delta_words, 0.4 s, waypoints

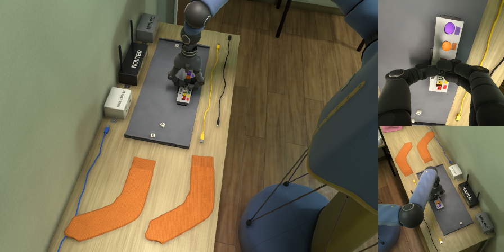R 71 1062 1048, 0 100 0, 100 0 -7, 1, tips 0 -14 157, 15 0 155, -15 18 159. Camera 1098, 6 79 62, 100 -8 0

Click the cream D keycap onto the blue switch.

R right 2 up 2 away 1 tipaway 0 open 5t500496500i500503500m500502500
